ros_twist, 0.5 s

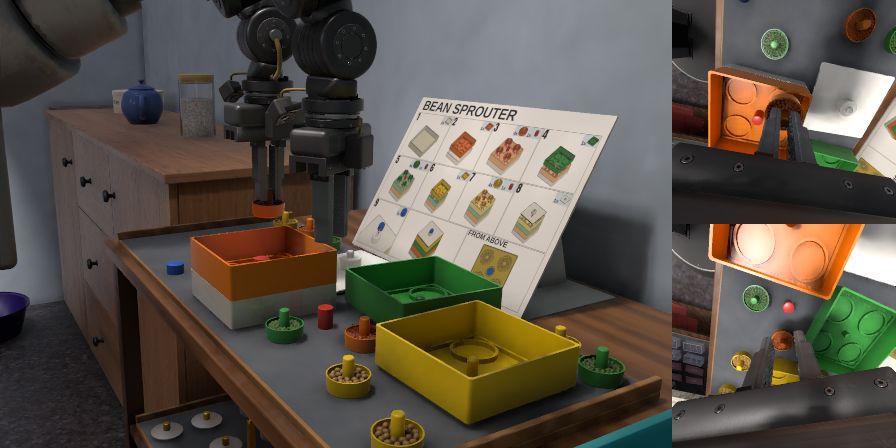R 467 -162 142, 0 1 -100, 85 53 1, 25. L 466 22 154, 0 1 -100, 100 4 0, 10. Camera 99 -833 341, 47 85 -24, 88 -48 1

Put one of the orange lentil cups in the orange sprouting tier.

right_twist: {linear: {x: 0.026, y: -0.091, z: -0.120}, angular: {x: 0.00, y: -0.01, z: -0.06}}
right_gripper: {position: 0.025}
left_twist: {linear: {x: 0.005, y: -0.026, z: -0.095}, angular: {x: 0.00, y: 0.00, z: -0.06}}
left_gripper: {position: 0.000}
